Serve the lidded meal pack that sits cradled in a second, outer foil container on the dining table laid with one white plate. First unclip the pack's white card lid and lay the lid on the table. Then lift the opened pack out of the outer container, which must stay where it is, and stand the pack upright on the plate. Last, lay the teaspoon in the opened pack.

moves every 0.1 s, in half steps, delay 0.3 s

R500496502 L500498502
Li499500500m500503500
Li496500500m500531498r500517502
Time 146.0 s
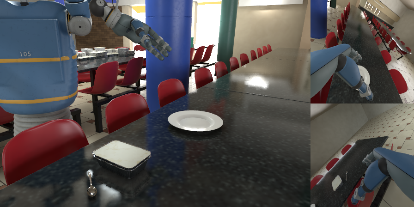C518 R336551442588547506498516401154t526483696i537667699m507668700r478668694e190458496 L501521526565556449452478415154t526517696i537333699m507332700r478331694e391392570

Li493500499m501569477r500566490
Li492500499m503585440r502593454
Li494499499m503560433r504578417
Lm503525454r504535428
Li499500500m501506482
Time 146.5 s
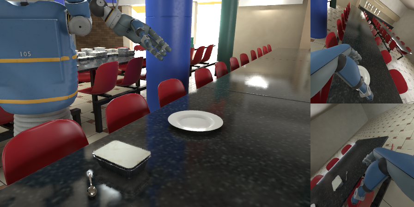C518 R336551442588547506498517401154t526483696i537667699m507668700r478668694e190458496 L501521526565557449452478415140t526517696i533334698m507370694r478359695e391392570

Lm500502490r500499489
Lt500499500i500501500m500500493
L496502498496496502500t500491502i499509503r500500499
L493508489492492505500t500486502i499514502
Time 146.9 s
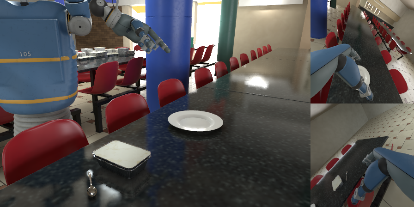C518 R336551442588547506498516401154t526483696i537667699m507668700r478668694e190458496 L501521526565557449453478415110t527518696i527332697m511430627r482436609e391392570

L490516475485484511500t500486501i500518501
L487524461479478516500i500512500
L484530451474472520500i500511500
L483534447472472521500t500500498i500506500
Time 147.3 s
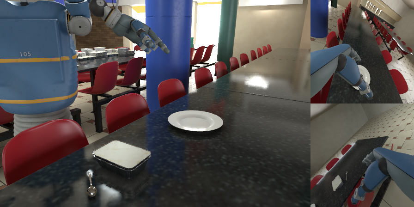C518 R336551442588547506498516401154t526483696i537667699m507668700r478668694e190458496 L500522525565556449454476414099t526510698i526342700m511430620r482435607e391392570

L481536445470470521500t500497498i500505500
L483536447470472523500t500490500i500503500
L481534447470472523500t500499500i500502500
L481534447470472523500t500493501i500510500m500500497r500500498
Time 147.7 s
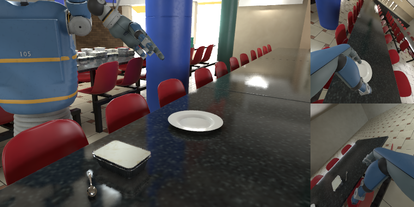C518 R336551442588548506498516401154t526483696i537667699m507668700r478668694e190458496 L498527518567557452471461413081t527501698i527358700m511430620r482435607e399393569

L481532447470472523500t500497500i500501500m500500499r500500499
L481532445470472523500t500497500i500498500r500500501
R498498502 L481532445470472523500t500498499m500500502r500500501
L481532447468472523500t500498500i500503500m500500501
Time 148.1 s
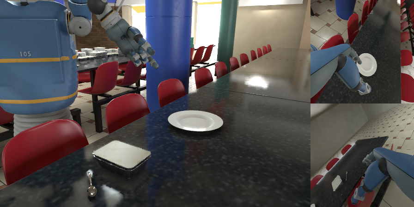C518 R336551442588548506498516401154t526483696i537667699m507668700r478668694e190458496 L495533509569557455492444417073t527496698i527363700m511430619r482436606e410395567

L481530447468470523500t500488500i501513500m500500496r500499496
L483530447468470521500t500499500i500499500m500501500r499500500
L481528447470472521500m500500501r500500501
L481530447470472523500e549530486
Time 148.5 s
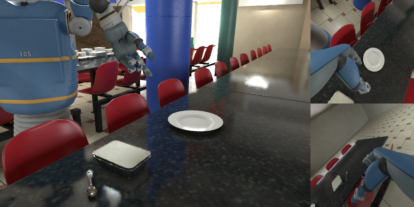C518 R336551442588548506498516401154t526483696i537667699m507668700r478668694e190458496 L491539499569559458515432428069t527491698i527362700m511430620r482436607e420398566

L481530447470472523500e549530488
L481528447470472523500
L481528447470472521500
L481528447470472523500
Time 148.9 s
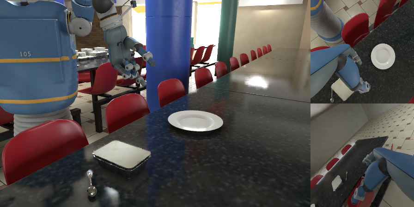C518 R336551442588548506498516401154t526483696i537667699m507668700r478668694e190458496 L488545491569560461535424446067t527489698i527362700m511430619r482435606e427402565

L481530447468470523500e568538498
L481528447468470523500e568540500
L483530447468470523500e562540497
L484530449470472521500e560542497
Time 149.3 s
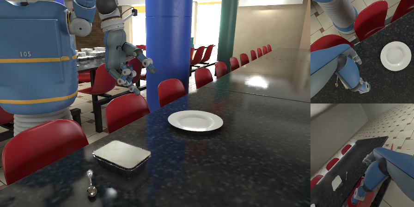C518 R336551442588548506498516401154t526483696i537667699m507668700r478668694e190458496 L485551481569563463553422466068t527489698i527361700m511430620r482435606e434406563

L481528447470472523500e560544497
L479528448468472523500e551542491
L481528447468472523500e545542490
L480528450468470521500e543542488
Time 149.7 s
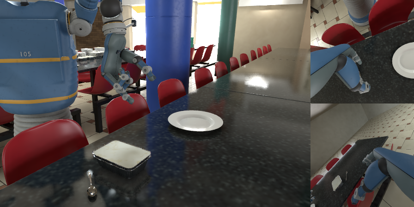C518 R336551442588548506498516401154t526483696i537667699m507668700r478668694e190458496 L482556472567565465567426491068t527489698i527361700m511430620r482435606e443411563

L480530450470472521500e537542483
L480530450470472523500e530540477
L480532450468472523500e524540472
L482534449468470523500
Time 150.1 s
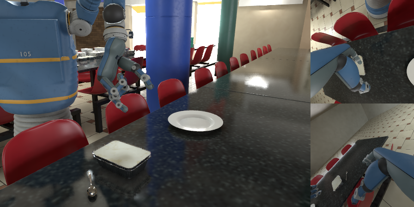C518 R336551442588548506498516401154t526483696i537667699m507668700r478668694e190458496 L479562463565567465575436516068t527489698i527361700m511430620r482435606e449416562

L480536450468472521500
L480538450468472521500
L480540450470472521500e489544441
L480542450470470523500e484548435
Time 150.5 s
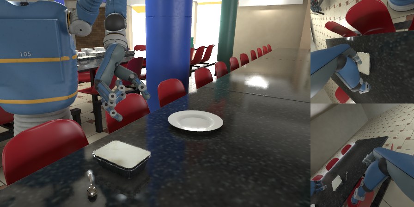C518 R336551442588548506498516401154t526483696i537667699m507668700r478668694e190458496 L476567455563569466577448537068t527489698i527361700m511430620r482435606e451421558

L480544450470472521500e476550428
L480544450468472521500e469554422
L480544450470472521500e471558424
L482544451470472521500e478564430
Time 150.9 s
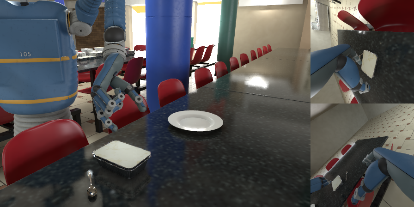C518 R336551442588548506498516401154t526483696i537667699m507668700r478668694e190458496 L473575445560572465573468561068t527489698i527361700m511430620r482435606e448426550

L484538457473476516500e487562443
L485530469479480512500
L490518481485488507500
hold
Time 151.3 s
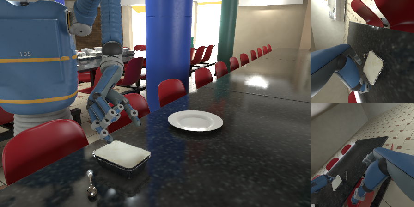C518 R336551442588548506498516401154t526483696i537667699m507668700r478668694e190458496 L469583436557573463563489577068t527489698i527361700m511430620r482435606e443434539

hold
hold
hold
hold
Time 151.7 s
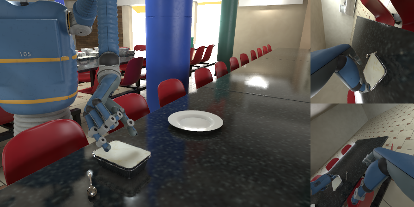C518 R336551442588548506498516401154t526483696i537667699m507668700r478668694e190458497 L468588431556573462556500583068t527489698i527361700m511430620r482435606e442439533

hold
hold
L498494504
L498492504
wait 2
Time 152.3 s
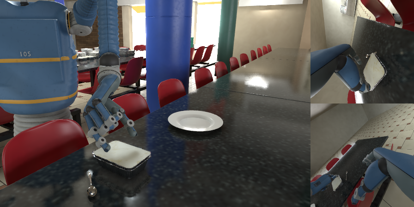C518 R336551442588547506498516401154t526483696i537667699m507668700r478668694e190458497 L468588431556573461556501583068t527489698i527361700m511430620r482435606e442440533

hold
L498498502
L496502502
L494506503
L494508505
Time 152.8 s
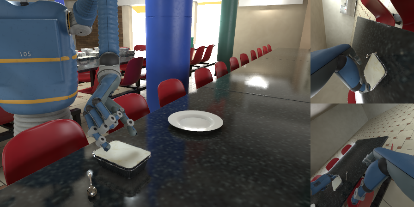C518 R336551442588547506498516401154t526483696i537667699m507668700r478668694e190458496 L468588431556573461556501583068t527489698i527361700m511430620r482435606e442439534

L494510505
L494510505
L494510505498498502500
L494510505
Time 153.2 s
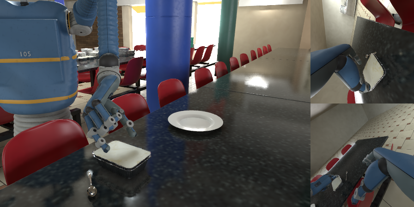C518 R336551442588548506498516401154t526483696i537667699m507668700r478668694e190458496 L467589432556573461556501583068t527489698i527361700m511430620r482435606e442440533

L494510505
L494510505
L496510504
L496508502
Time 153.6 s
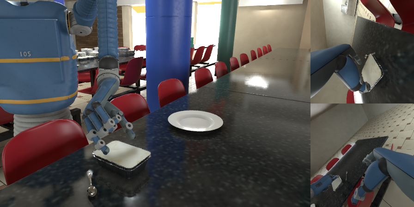C518 R336551442588548506498516401154t526483696i537667699m507668700r478668694e190458497 L466591432556573461555502583068t527489698i527361700m511430620r482435606e442442532

L496508502
L498506502
L498506502
L500506502
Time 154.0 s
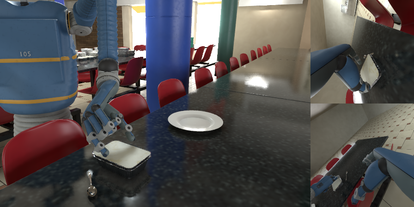C518 R336551442588548506498516401154t526483696i537667699m507668700r478668694e190458497 L466594432556573461555502583068t527489698i527361700m511430620r482435606e442443531

L498506502
L500504502
L498504502
L500504502
